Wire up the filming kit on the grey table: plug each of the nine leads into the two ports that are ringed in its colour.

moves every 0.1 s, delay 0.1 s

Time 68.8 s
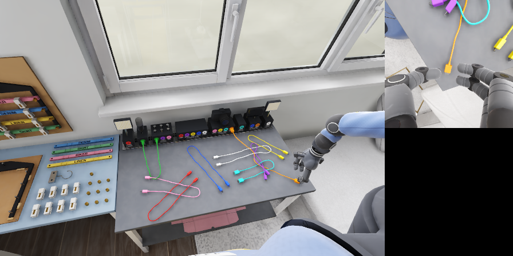C548 R647723370497600494534507594032t500472659i515526660m485527660e693565312 E484549

R504504496
hold
hold
R497516501
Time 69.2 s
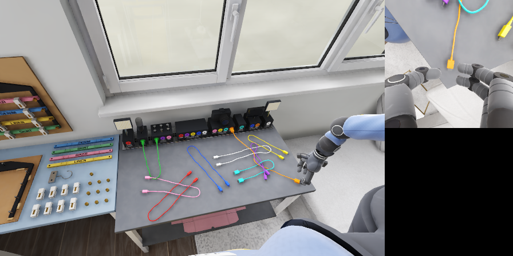C548 R649723368497600494540507591032t500472659i515526660m485527660e694565309 E484549

R494528503e493504515
R494535503e491506518
R496533503e492505515
R498528500
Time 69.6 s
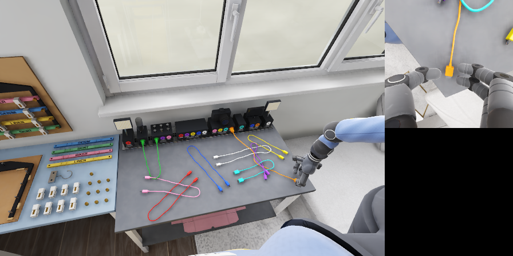C548 R647733369497600493540508591032t500472659i515526660m485527660e691568316 E484549

R499520500
R501511499
hold
Ri500500501
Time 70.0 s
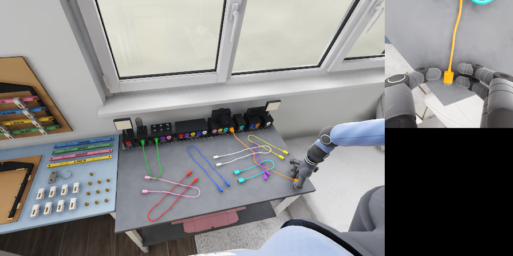C548 R647739369497600493540507591032t500472659i515526660m485526660e688572320 E484549

hold
Rt500504500i500496500m500496500
Rt500505500i500495500m500495500
Rm500495500
Rt500503500i500496500m500495500
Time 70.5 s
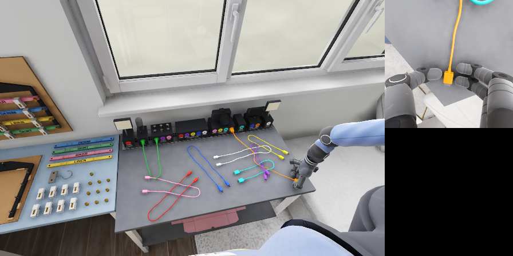C548 R647739369497600494540507591028t500474659i515524660m485524660e688572320 E484549

Rt500503500i500496501m500496501
Rt500503500i500496501m500495501
Rt500503500i500495500m500495500
Rt500499500i500495500m500500499
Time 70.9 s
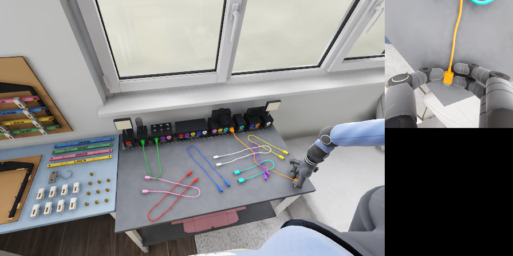C548 R647739369497600494540507591018t500479659i515519660m485519660e688572320 E484549

Ri500495500m500501500
Ri500495500m500501500
Ri500495500
Ri500495500
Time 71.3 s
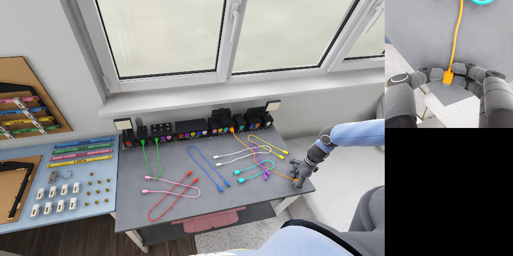C548 R647739369497600494540507591015t500478659i515513660m485518660e688572320 E484549

Ri500495500
Ri500494500
Ri500494499
Rt500507497i500496497m500496498
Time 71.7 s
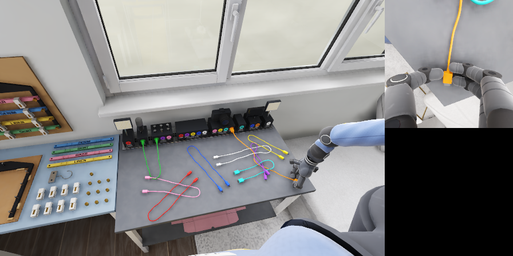C548 R647739369497600494540507591014t500477659i515508661m485518660e688572320 E484549

Rt500515492i500491493m500490495
Rt500522488i500485490m500484492
Rt500522487i500483489m500483491
Rt500521488
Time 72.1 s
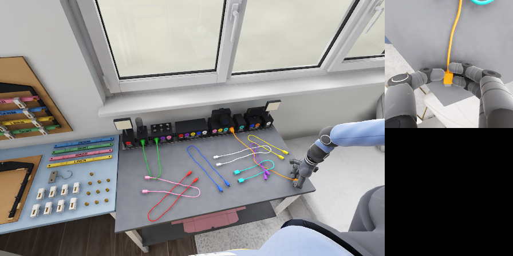C548 R647739369497600494540507591010t500480658i515507660m485517660e688572320 E484549

Rm500482491
hold
hold
R498493502
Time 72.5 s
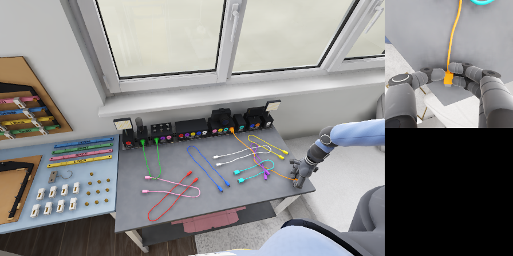C548 R647739369497600494540507591009t500481658i515508660m485517660e688572320 E484549

R495482504
R494475506500496501500
R495474505500490501500
R493470509500482501500
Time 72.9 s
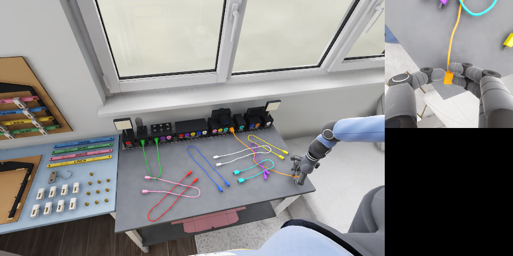C548 R645730371497600494536507593009t500481658i515507660m485517660e690569316 E484549

R491469512501476501500
R489469519501471501500
R488472525501469501500
R486479535501468502500
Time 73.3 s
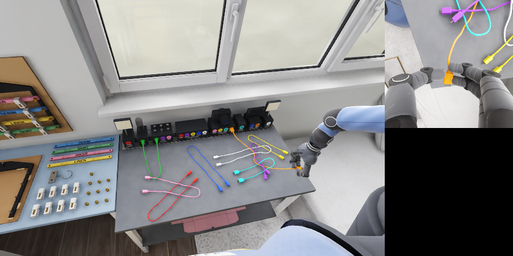C548 R642716377498600496500504600009t500481658i515507660m485517660e693564313 E484549

R485488538500469502500e488496525
R484494542500469502500e484497531
R484498542500469502500e483497531
R484502543500468503500e480497534
